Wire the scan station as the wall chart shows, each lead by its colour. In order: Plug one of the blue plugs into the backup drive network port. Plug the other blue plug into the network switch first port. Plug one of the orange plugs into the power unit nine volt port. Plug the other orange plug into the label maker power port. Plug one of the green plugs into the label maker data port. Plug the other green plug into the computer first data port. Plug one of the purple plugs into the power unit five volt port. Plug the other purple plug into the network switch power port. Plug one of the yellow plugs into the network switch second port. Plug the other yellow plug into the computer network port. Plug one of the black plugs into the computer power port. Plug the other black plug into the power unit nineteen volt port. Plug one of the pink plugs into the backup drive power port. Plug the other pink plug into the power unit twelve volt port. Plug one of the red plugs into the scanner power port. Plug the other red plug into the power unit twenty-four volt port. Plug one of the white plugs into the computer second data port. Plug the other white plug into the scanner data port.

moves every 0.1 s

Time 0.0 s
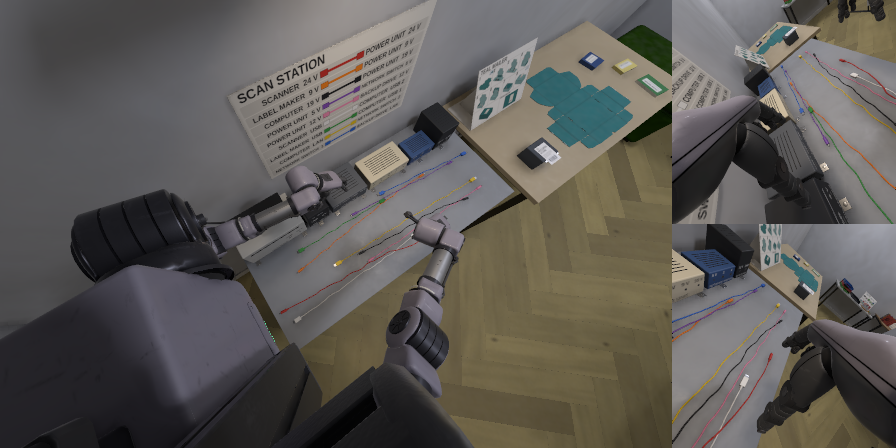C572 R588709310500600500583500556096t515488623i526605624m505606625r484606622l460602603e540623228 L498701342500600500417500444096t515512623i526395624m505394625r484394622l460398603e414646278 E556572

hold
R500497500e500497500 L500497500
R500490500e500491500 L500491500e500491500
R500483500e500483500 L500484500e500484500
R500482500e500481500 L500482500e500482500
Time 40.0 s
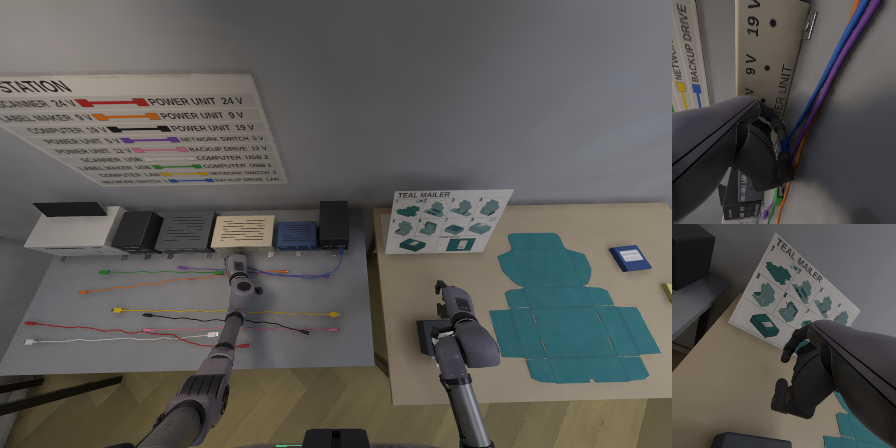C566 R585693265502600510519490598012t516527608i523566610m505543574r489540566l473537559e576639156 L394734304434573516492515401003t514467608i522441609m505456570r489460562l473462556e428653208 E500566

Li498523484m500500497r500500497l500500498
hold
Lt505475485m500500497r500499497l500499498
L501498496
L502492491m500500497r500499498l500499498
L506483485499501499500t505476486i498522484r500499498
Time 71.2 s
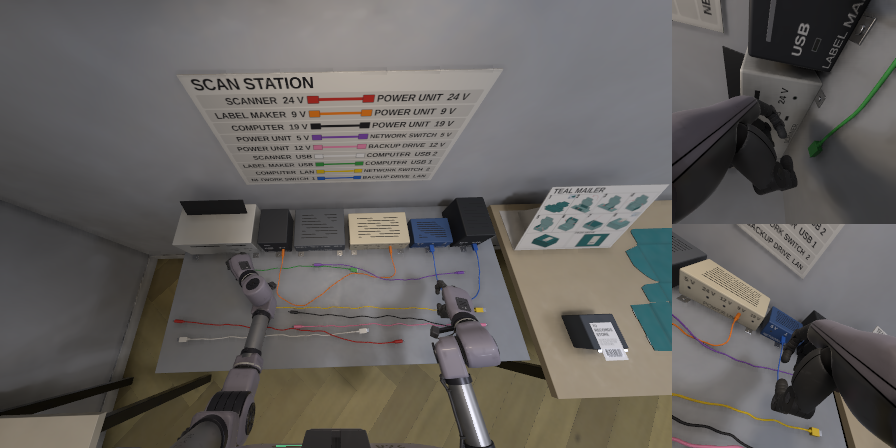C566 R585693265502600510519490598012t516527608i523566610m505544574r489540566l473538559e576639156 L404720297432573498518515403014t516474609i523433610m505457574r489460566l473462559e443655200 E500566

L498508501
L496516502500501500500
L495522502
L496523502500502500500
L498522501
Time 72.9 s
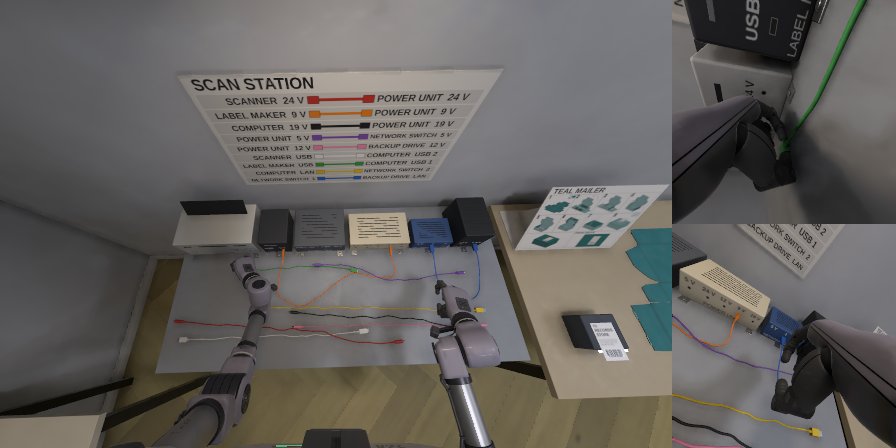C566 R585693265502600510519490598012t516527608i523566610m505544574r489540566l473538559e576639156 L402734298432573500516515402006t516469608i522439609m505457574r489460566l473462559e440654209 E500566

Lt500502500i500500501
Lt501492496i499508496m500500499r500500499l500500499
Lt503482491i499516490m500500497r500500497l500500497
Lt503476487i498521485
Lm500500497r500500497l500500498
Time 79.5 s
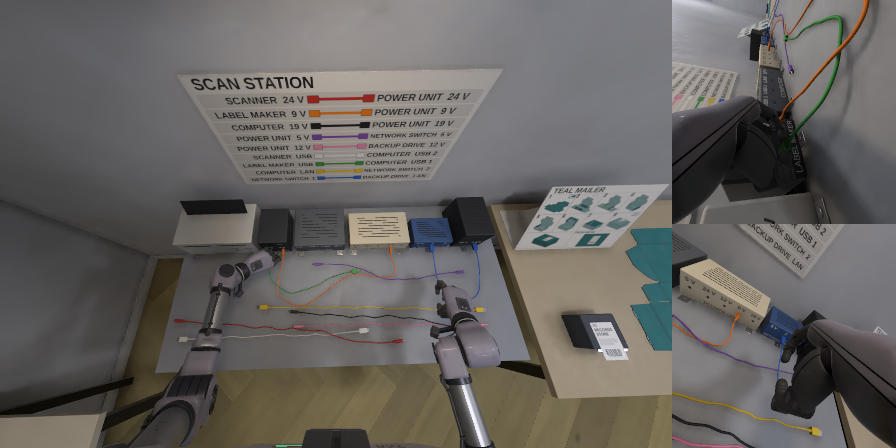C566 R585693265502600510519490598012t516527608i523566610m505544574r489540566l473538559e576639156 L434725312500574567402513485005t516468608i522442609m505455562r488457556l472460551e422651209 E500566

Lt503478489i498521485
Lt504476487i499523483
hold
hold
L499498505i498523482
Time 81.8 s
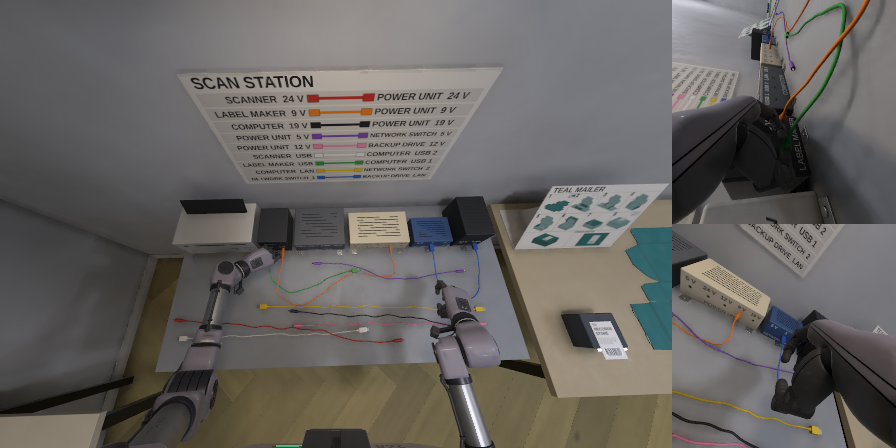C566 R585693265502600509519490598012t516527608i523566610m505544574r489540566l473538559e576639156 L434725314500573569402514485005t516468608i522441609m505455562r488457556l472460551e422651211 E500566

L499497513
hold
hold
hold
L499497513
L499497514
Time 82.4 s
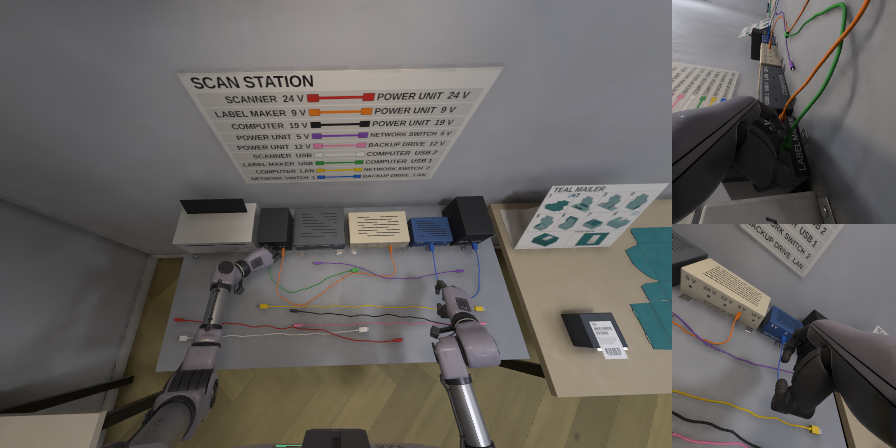C566 R585693264502600509519491598012t516527608i523566610m505544574r489540566l473538559e576639156 L434725314500573569402514485005t516468608i522441609m505455562r488457556l472460551e422651212 E500566

hold
hold
hold
L499497512
hold
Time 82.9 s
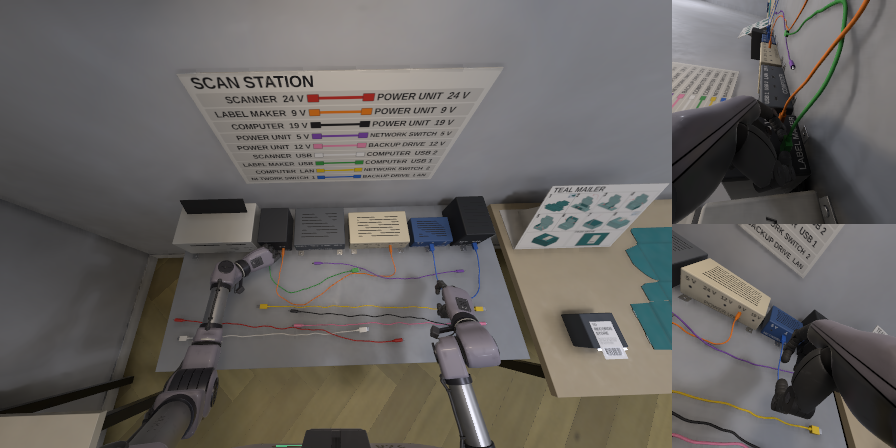C566 R585693264502600509519490598012t516527608i523566610m505544574r489540566l473538559e576639156 L433725315500572569402514485004t516468608i522441609m505455562r488457556l472460551e422651212 E500566

hold
hold
hold
hold
hold
hold
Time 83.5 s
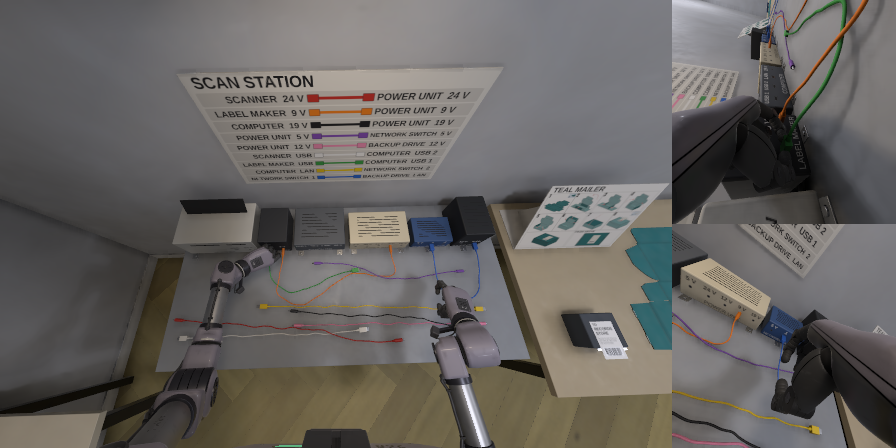C566 R585693264502600509519491598012t516527608i523566610m505544574r489540566l473538559e576639156 L433725315500572569402514485004t516467608i522442609m505455562r488457556l472460551e422651212 E500566

L499497510502500500500
L499498508504500501500
L500499507505500501500
L500499505505500500500
L500500504505500500500
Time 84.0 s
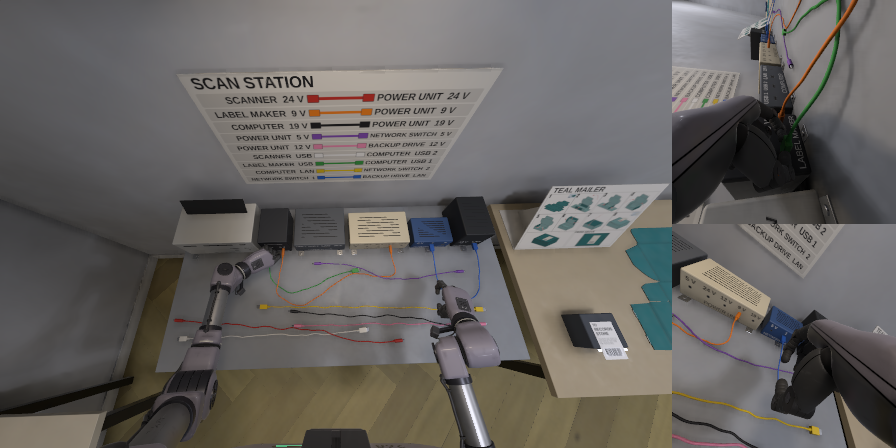C566 R585693265502600509519490598012t516527608i523566610m505544574r489540566l473538559e576639156 L433725315499568573402514486004t516467608i522442609m505455562r488457556l472460551e422651211 E500566

L500500503505500500500
L500500503
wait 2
L501500503
hold
L502500503
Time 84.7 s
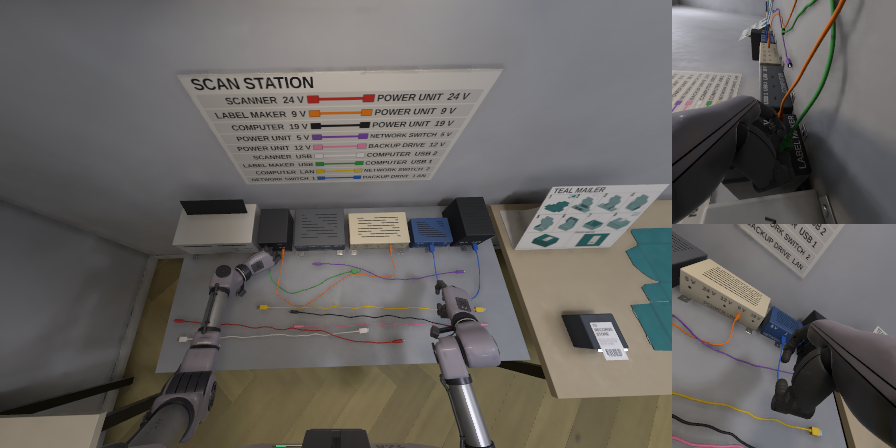C566 R585693265502600509519490598012t516527608i523566610m505544574r489540566l473538559e576639156 L433726314499565576402514487004t515467608i522442609m505455562r488457556l472460551e421651210 E500566

L502501503
hold
L501501502t504478487i498520486
Lt505476485i498522484
hold
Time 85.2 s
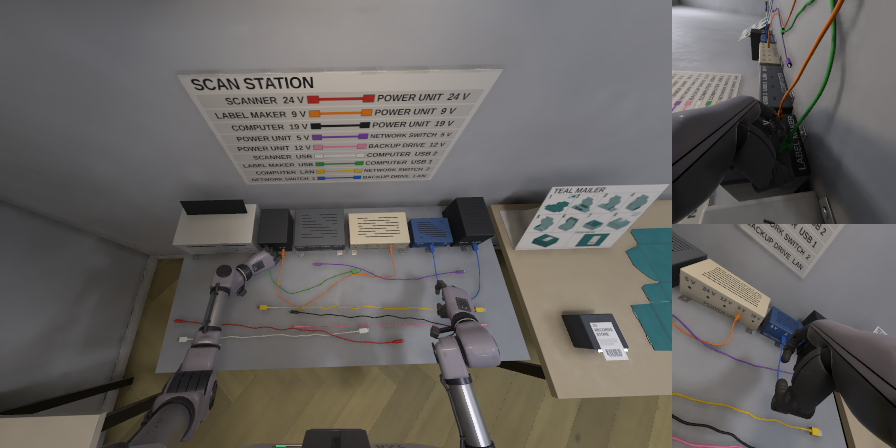C566 R585693265502600510519490598012t516527608i523566610m505544574r489540566l473538559e576639156 L434726315499565576402514487004t514467608i522442609m505455562r488457556l472460551e422651211 E500566

L501500501
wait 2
L501500502
L501499503
L501499504
L501499505
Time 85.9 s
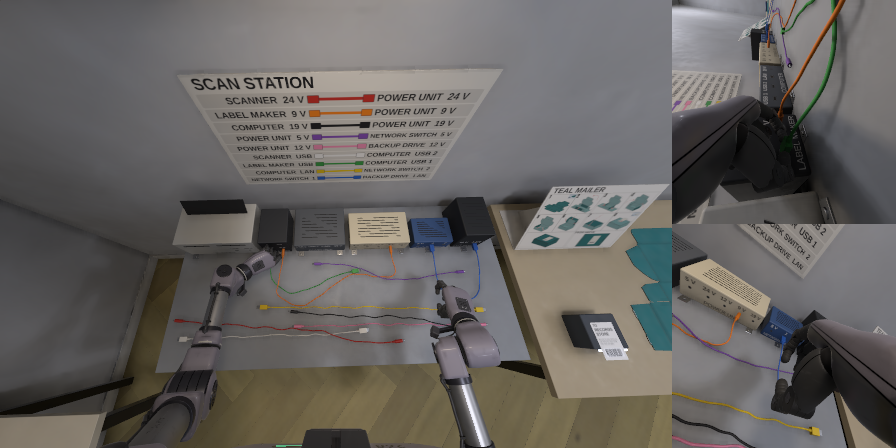C566 R585693265502600509519490598012t516527608i523566610m505544574r489540566l473538559e576639156 L434726315499565576402514487004t515468608i522442609m505455562r488457556l472460551e422651211 E500566

L500499506
L500498507
hold
hold
hold
L500497507
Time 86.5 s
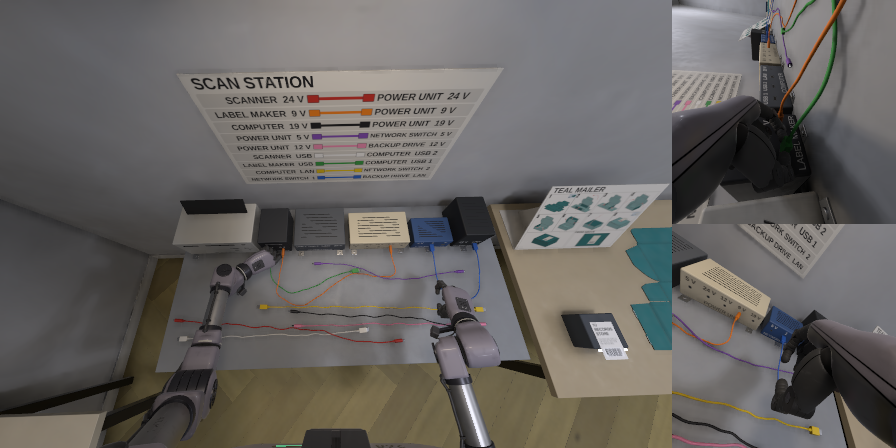C566 R585693265502600509519490598012t516527608i523566610m505544574r489540566l473538559e576639156 L434726315499565576402515487004t515468608i522442609m505455562r488457556l472460551e422651211 E500566

L500496507
hold
L500495507
hold
hold
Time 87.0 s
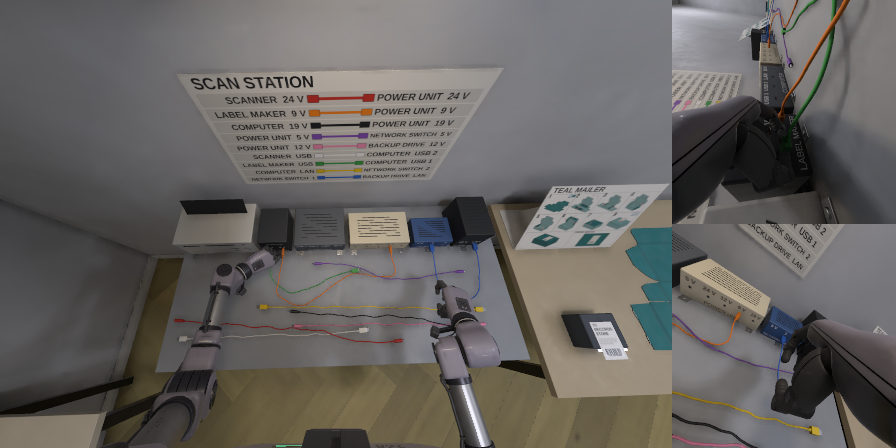C566 R585693265502600509519490598012t516527608i523566610m505544574r489540566l473538559e576639156 L434725315499566575402514487004t515468608i522442609m505455562r488457556l472460551e422651211 E500566

L500496507
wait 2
L500498506
L499499505
hold
L498499504
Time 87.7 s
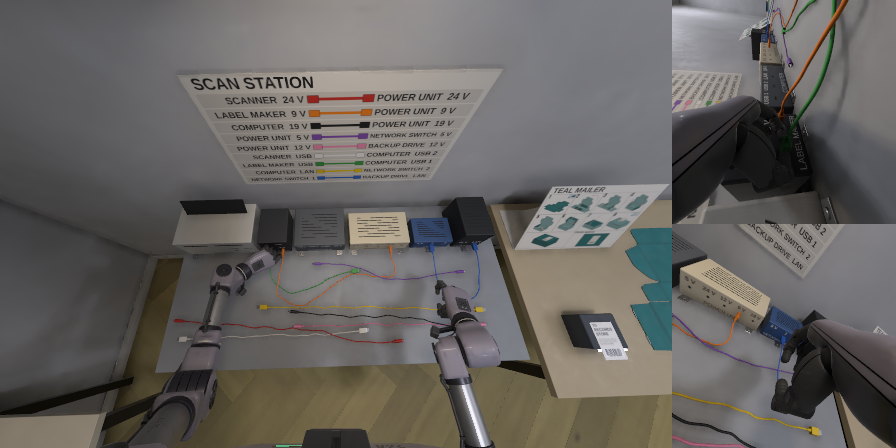C566 R585693265502600509519490598012t516527608i523566610m505544574r489540566l473538559e576639156 L434725315499565576402515487004t515468608i522441609m505455562r488457556l472460551e422651211 E500566

L499499504
L500498504
L501498504
L502498504
L501499505t506475485
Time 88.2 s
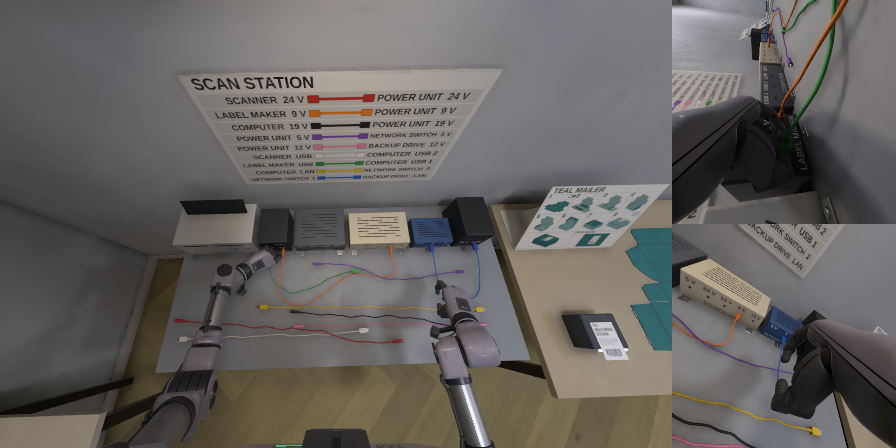C566 R585693265502600509519490598012t516527608i523566610m505544574r489540566l473538559e576639156 L434725315499565576402514487004t515468608i522442609m505455562r488457556l472460551e422651211 E500566

L500499505
L500498506
hold
L500498507
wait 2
L500497507503500500500
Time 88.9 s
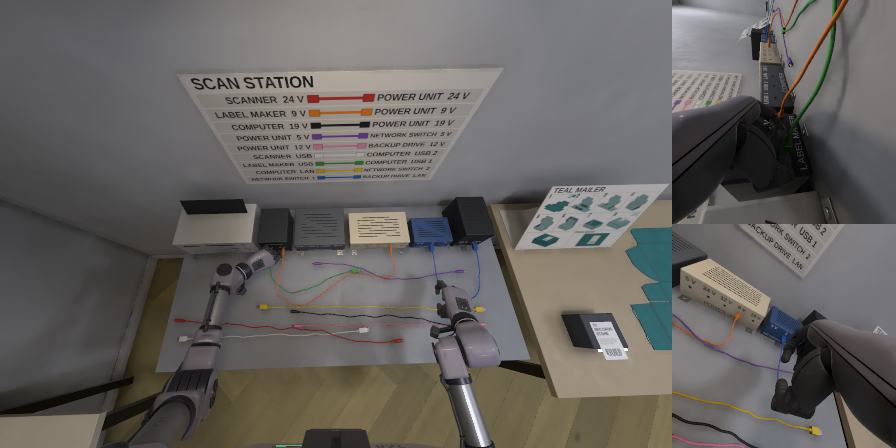C566 R585693265502600509519490598012t516527608i523566610m505544574r489540566l473538559e576639156 L434725315499566576402515487004t515468608i522441609m505455562r488457556l472460551e422651212 E500566

L500497506505500500500
L499497505506500500500
L499497505506500501500
L499496509505500501500
L500495512
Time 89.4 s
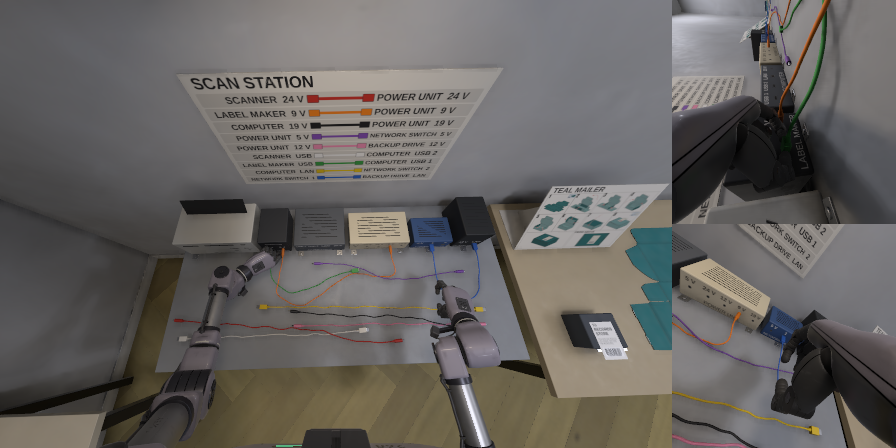C566 R585693265502600509519490598012t516527608i523566610m505544574r489540566l473538559e576639156 L434725316499559580402515488004t516468608i522441609m505455562r488457556l472460551e421651211 E500566

L499495515502500500500
L499495517503500500500
Lt503476486
hold
hold
hold
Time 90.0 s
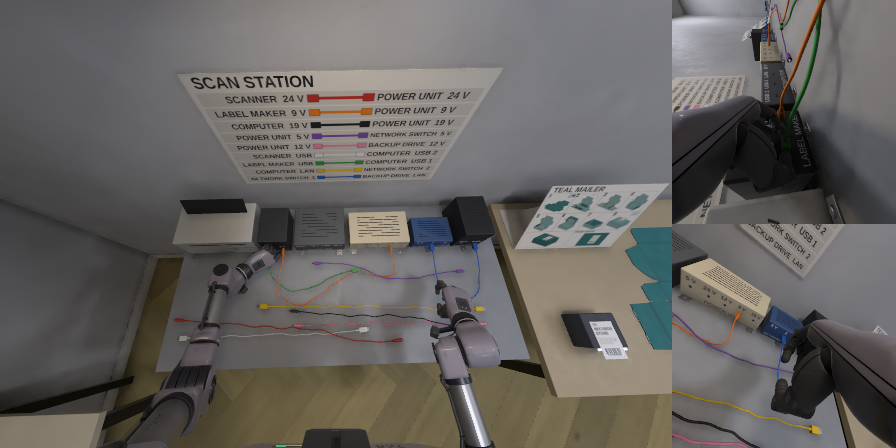C566 R585693264502600509519490598012t516527608i523566610m505544574r489540566l473538559e576639156 L434725317499558582402515488005t516468608i522441609m505455562r488457556l472460551e421650214 E500566

L500497508
L501498505
L501499501
L501500499t502481490i498517489
L501501499t501493497i500507497
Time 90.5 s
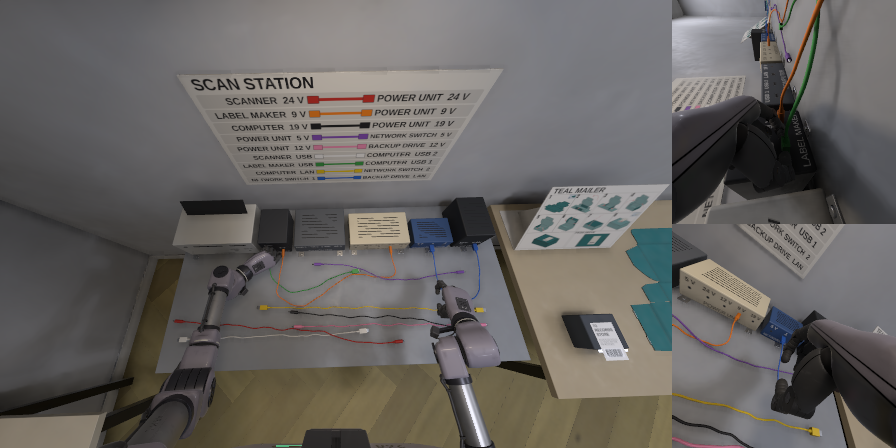C566 R585693265502600510519490598012t516527608i523566610m505544574r489540566l473538559e576639156 L434725317499557582402515488005t515468608i522442609m505455562r488457556l472460551e421650212 E500566

L501501500t501501500i500500499
Lt501501500i500499500
L501500501t501501500
Lt500501500i500499500
L501499500t500502500i500497500
L501494498
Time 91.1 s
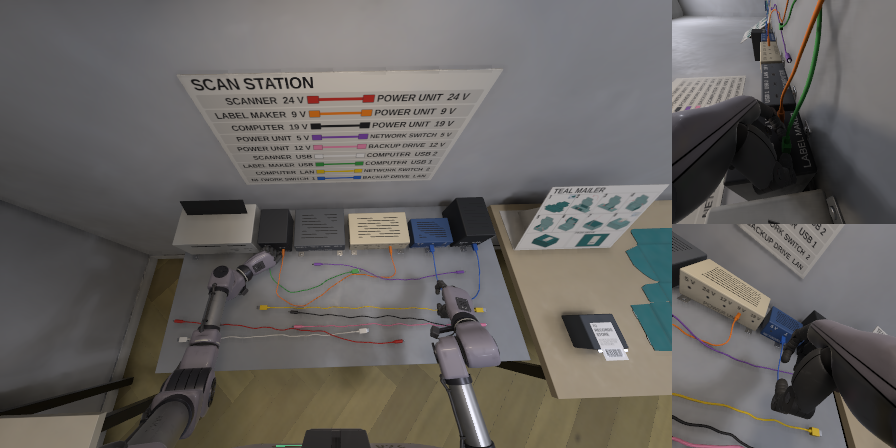C566 R585693265502600510519490598012t516527608i523566610m505544574r489540566l473538559e576639156 L434725317499557582402515488010t516471608i522439609m505455562r488457556l472460551e421651212 E500566

L501487495
L500481488
L500477481m500501503r500501503l500501502
L500477475t500499500i500499500m500501506r500501505l501502505
L501479474r500501505l501502505
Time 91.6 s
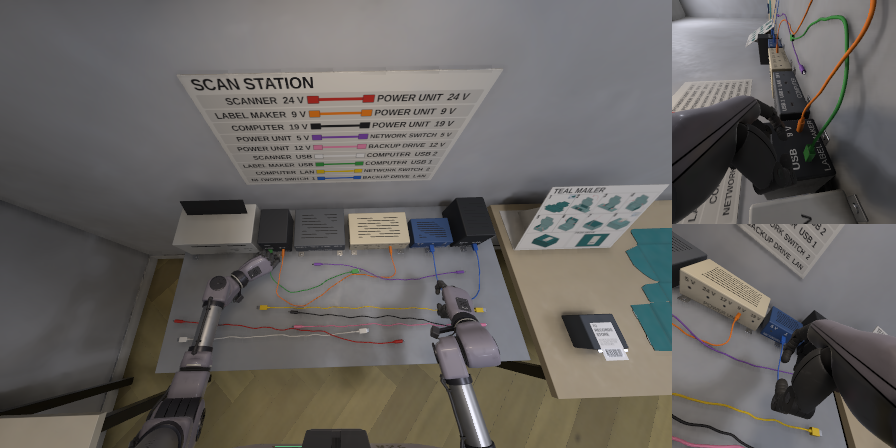C566 R585693265502600510519490598012t516527608i523566610m505544574r489540566l473538559e576639156 L434715310499557582402515488010t516472608i522437609m505456565r488458558l473461553e418650198 E500566

L501485477m500500506r500501506l500501505
L501490483m500500505r500501505l500500504
L501495491m500501505r500501504
hold
hold
Lm500500501
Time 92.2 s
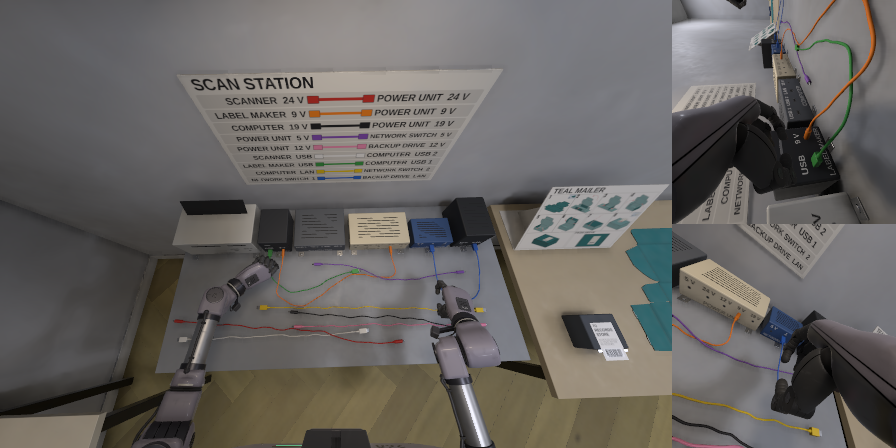C566 R585693265502600510519490598012t516527608i523566610m505544574r489540566l473538559e576639156 L435711302499557582402515488009t516471608i522437609m505457574r489460566l473462559e416648189 E500566

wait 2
B500502500
B500511500
B499524500
L496499500 B498538500
B498549500
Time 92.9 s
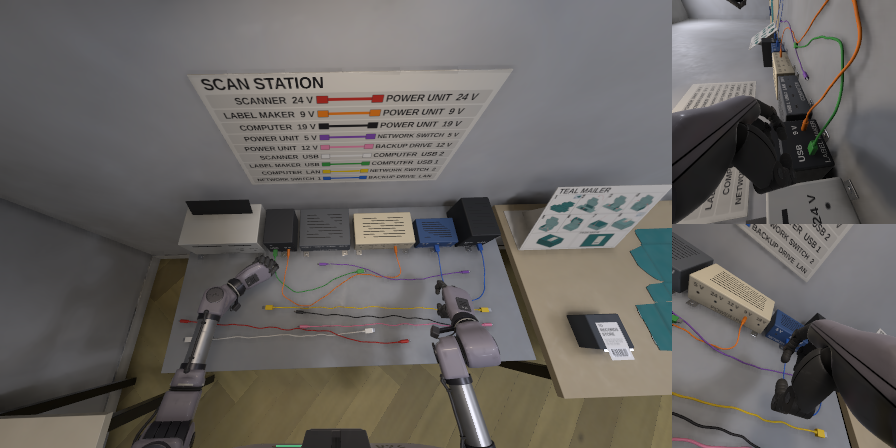C566 R585693265502600510519490598012t516527608i523566610m505544574r489540566l473538559e574639156 L435711302499557582402515488009t516471608i522437609m505457574r489460566l473462559e413648189 E500566

B497558500
B497563500
B497569500
B497568500
B497567499
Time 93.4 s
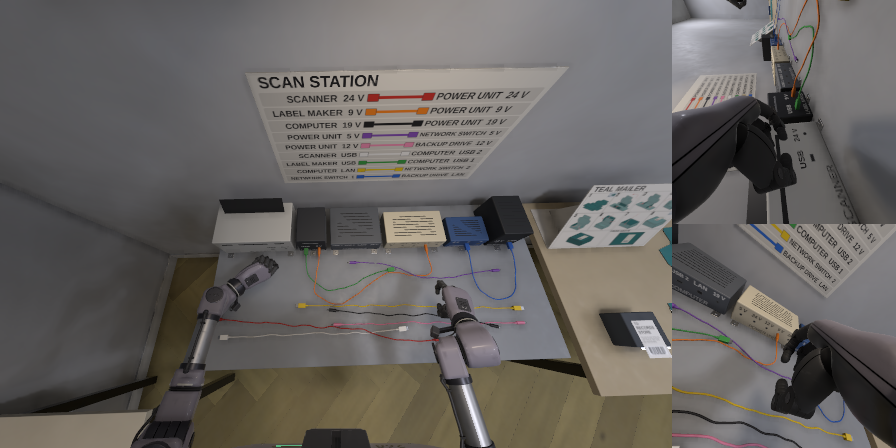C566 R585693265502600510519490598012t516527608i523566610m505544574r489540566l473538559e576639156 L435711302499557582402515488009t516471608i522437609m505457574r489460566l473462559e416648189 E500566

B498562499
B498555500
B498545500
B498532500
B499520500
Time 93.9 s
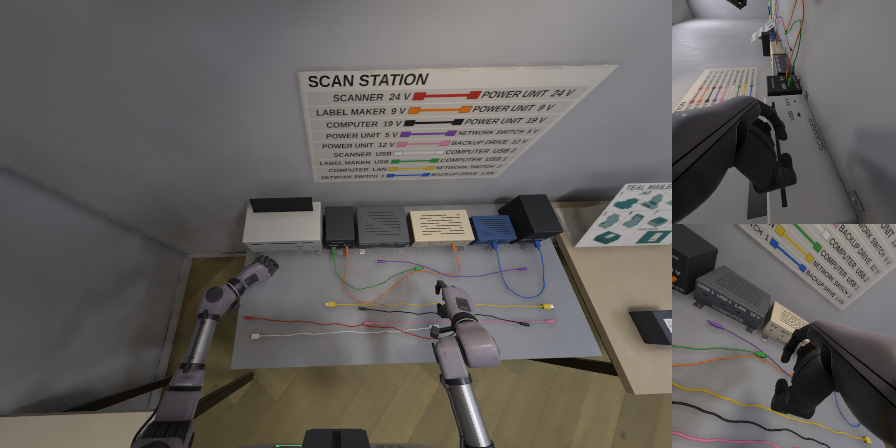C566 R584693265502600510519490598012t516527608i523566610m505544574r489540566l473538559e576639156 L434711302499557582402515488009t516471608i522437609m505457574r489460566l473462559e416648189 E500566

hold
hold
hold
hold
hold
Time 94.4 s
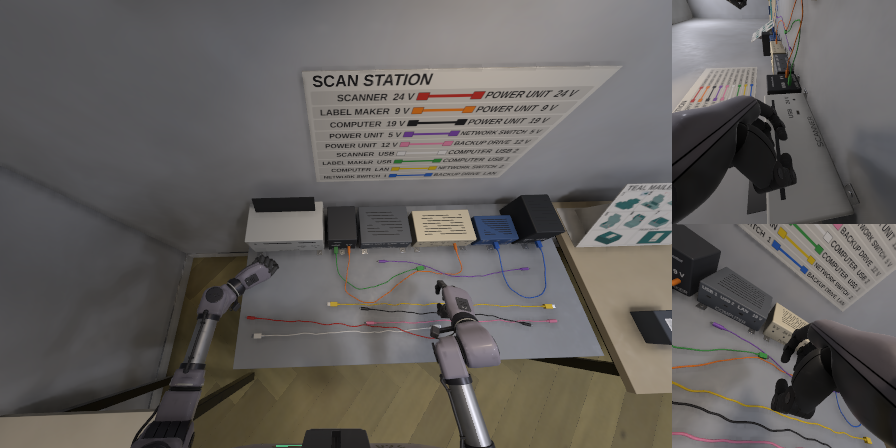C566 R585693265502600510519490598012t516527608i523566610m505544574r489540566l473538559e576639156 L435711302499557582402515488009t516471608i522437609m505457574r489460566l473462559e415648189 E500566

hold
hold
R507505509500500499500t500499500 L499498497496496500500t499502500i500497500
R513512519500499497500 L497496493492492499500
R521519531500498493500 L497494490488487497500t500502500
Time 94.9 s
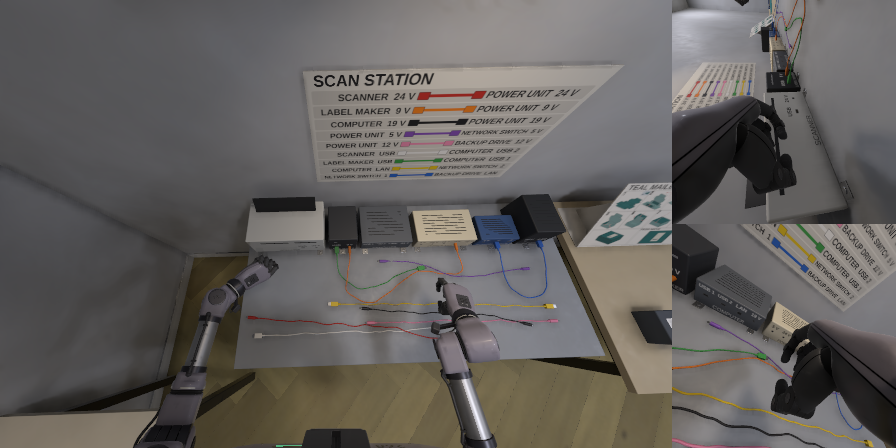C566 R587695268504599509519490598013t515526608i523566610m505544574r489540566l473538559e578640159 L434710301495562579403515483012t515472608i523435609m505457574r489460566l473462559e417648187 E500566

R522524539499497489500 L494492487486483496500
R518529545499496482500 L492489485484480495500
R510530548499496475500 L491488483483477493500
R497527541499496470500 L490488482483476492500
R487523534499497469500 L490489481484475490500
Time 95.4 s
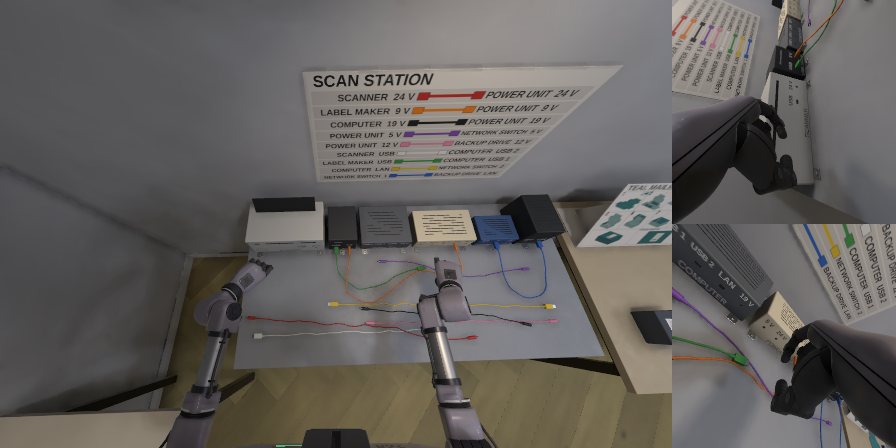C566 R596709290536593509509487599013t515526608i523566610m505544574r489540566l473538559e567652183 L429706292480582553417514446013t516473608i523434609m505457574r489460566l473462559e425649177 E500566

R482522525500497472500 L491489480485474489500
R483522521501497477500 L491490480487474488500
R489522514501497483500 L491489480489474488500
R493521509501498489500 L490489479491473487500
R496513503 L490489479492473487500
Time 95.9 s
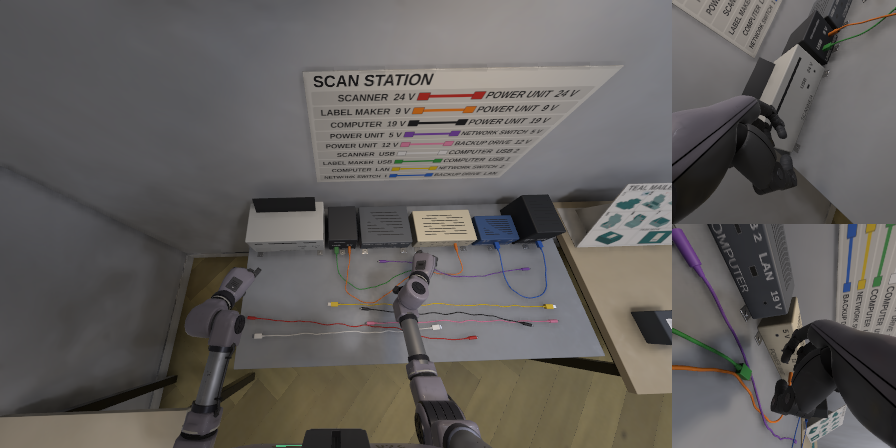C566 R590719299567574511500486599013t515526608i523566610m505544574r489540566l473538559e557655196 L424701281481595524453513413013t516473608i523434609m505457574r489460566l473462559e428646169 E500566

L489489478494472487500
R500500500 L489489478495472488500
L490489478497472488500
L492490480498475490500
R500500500 L492491482499478492500
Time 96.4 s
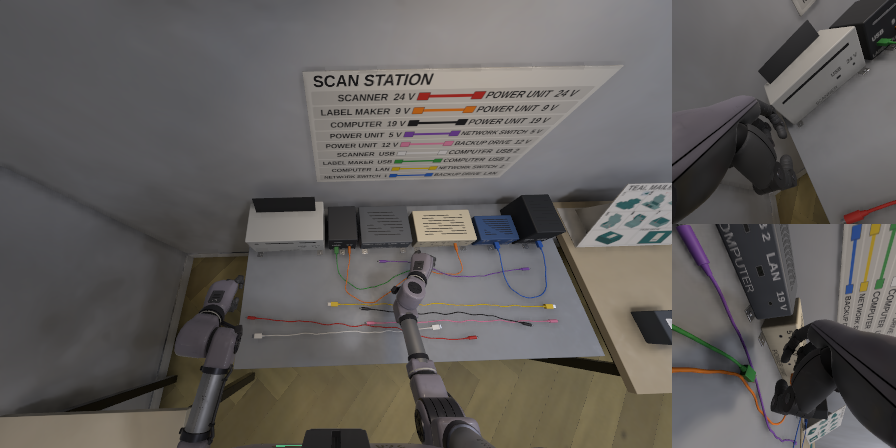C566 R590720300567573511500485599013t515526608i523566610m505544574r489540566l473538559e557655197 L420696270493599511497511401013t516473608i523434609m505457574r489460566l473462559e426641159 E500566

L494494487500484495500
L496496492500489496500
L498498496500494498500
hold
hold
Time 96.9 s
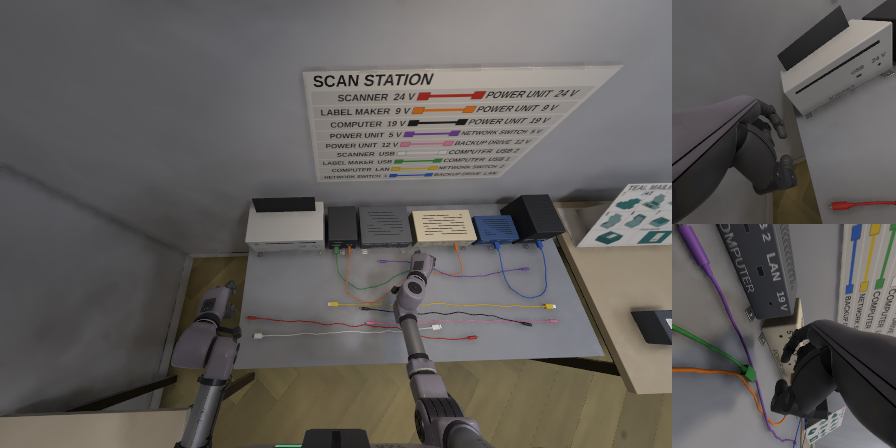C566 R590720300567573511500485599013t515526608i523566610m505544574r489540566l473538559e558655197 L418693265498600510520510402013t516473608i523434609m505457574r489460566l473462559e427639156 E500566

L501500500
R499501500t500502500i500498500
R495505500500499500500t500506500i500495500
R490510500500498500500t500505500
R487515500500497500500i500496500
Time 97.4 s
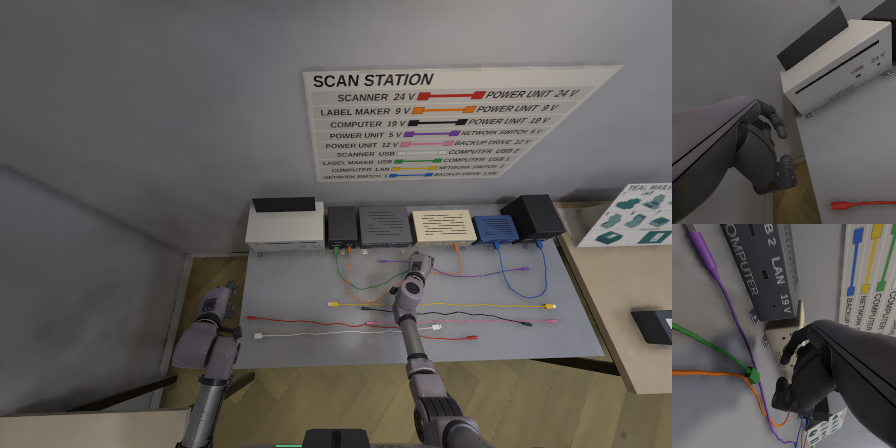C566 R589721300567573512499485599008t515530608i522563610m505544574r489540566l473538559e557655197 L418693265498600510519510402013t516473608i523434609m505457574r489460566l473462559e427639156 E500566

R487518501
R489518501500498500500t500502500
R490518501500498500500t500500499i500498499
R493516500t501505497i500493496m500500498r500500498l500500498
R496513500t500501500i500501500m500500501r500501500l500500501
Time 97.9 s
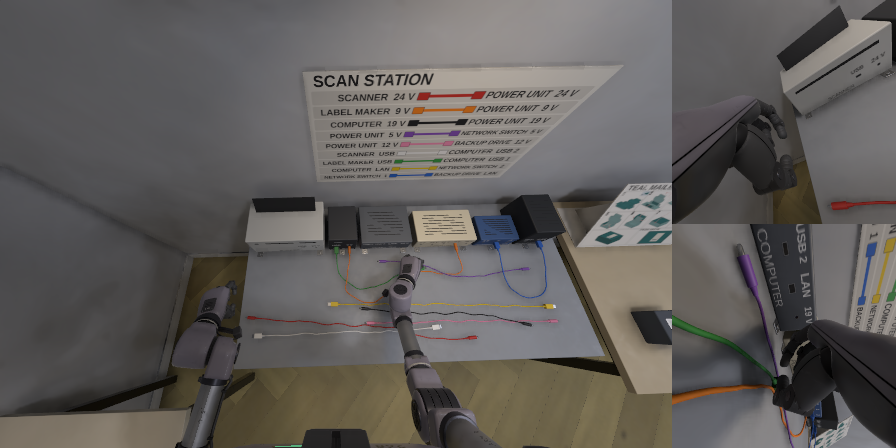C566 R583731300567573514495485599002t516533607i522557608m505544574r489540566l473538559e556655202 L418693265498600510519510402013t516473608i523434609m505457574r489460566l473462559e427639156 E500566

R499510500i500502501m500500501r500500501l500500501
R500507500t499497501i500506502m500500501r500500501
Rt500494501i501506501
Rt500493501
R500501499t500494501
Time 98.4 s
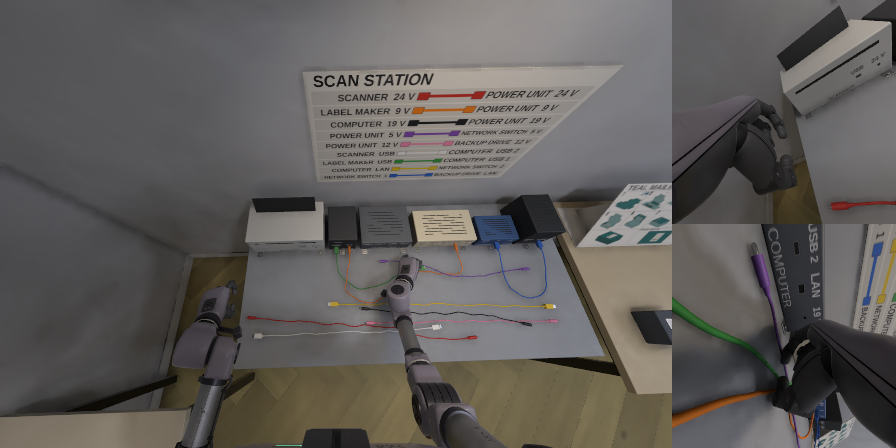C566 R582734300567573514495485599009t515530608i522564610m505544574r489540566l473538560e557655204 L418693265498600510519510402013t516473608i523434609m505457574r489460566l473462559e427639156 E500566

Rt500496501
hold
hold
hold
hold
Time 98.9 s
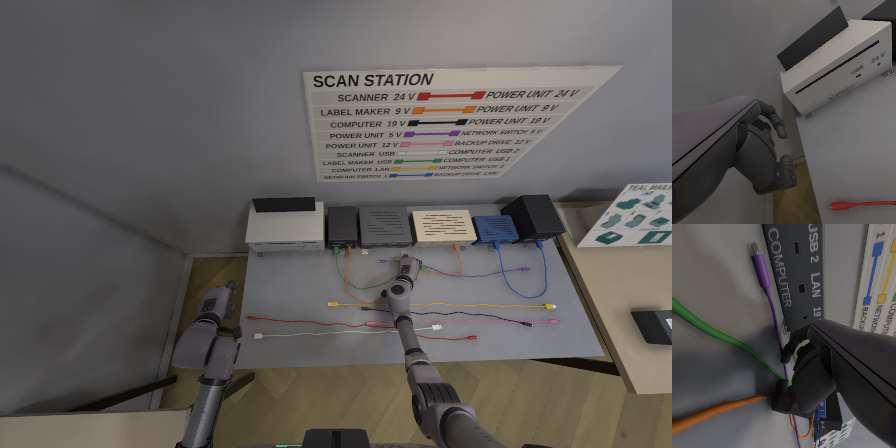C566 R582734300567573514495485599012t515527608i522565610m505544574r489540566l473538560e557655204 L418693265498600510519510402013t516473608i523434609m505457574r489460566l473462559e427639156 E500566

R505501499
R509501499t501499500
R513501499
R514501499
R514501499
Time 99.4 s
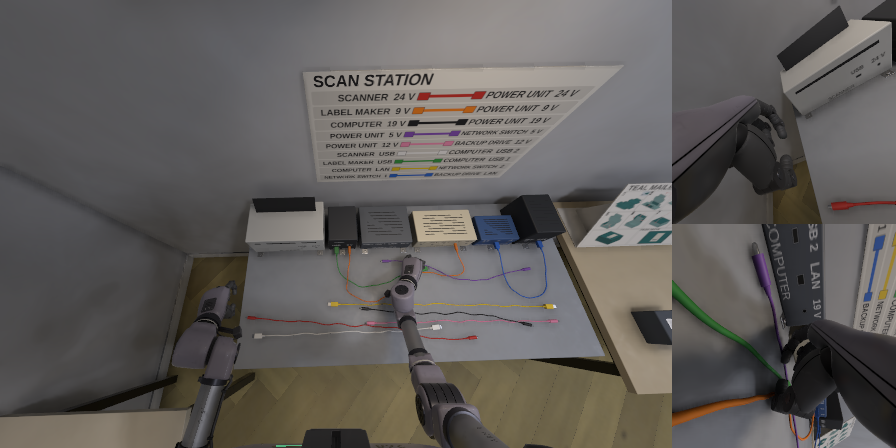C566 R586734300567573514495486599012t515527608i522565610m505544574r489540566l473538560e559655204 L418693265498600510519510402013t516473608i523434609m505457574r489460566l473462559e427639156 E500566

R513501499
R509501499t501500501i500501500
hold
hold
Rt501501501i500499500
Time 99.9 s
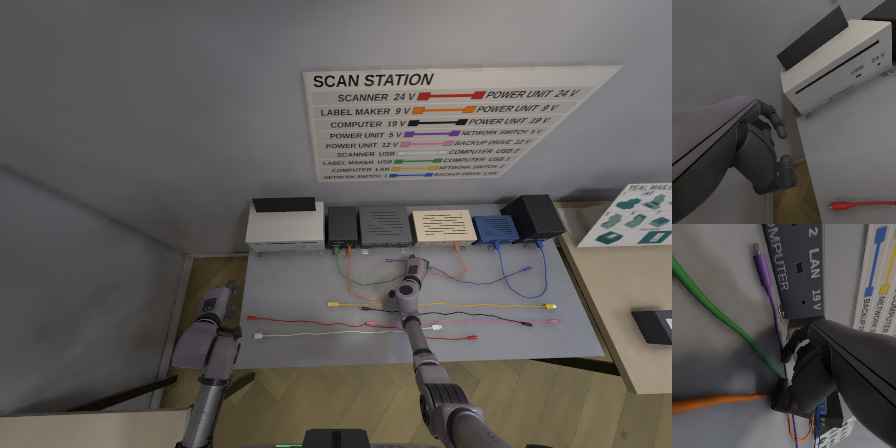C566 R589734300566573514495486599011t515528608i523565609m505544574r489540566l473538560e561655204 L418693265498600510519510402013t516473608i523434609m505457574r489460566l473462559e427639156 E500566

Rt500504500i499495500
hold
Rt500504500i499495500
Ri500495500
Rt501502500i500495500
